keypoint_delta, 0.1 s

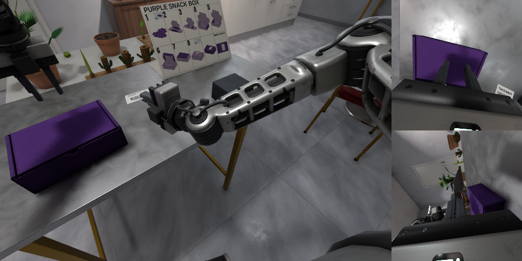R -130 273 379, -71 17 69, 12 99 -12, 0. L -378 258 378, -7 99 8, 76 0 65, 36. Base. Camera 435, 0 73 69, 100 0 0

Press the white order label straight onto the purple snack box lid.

R450507490488504485487496486 L500500500 B500500500
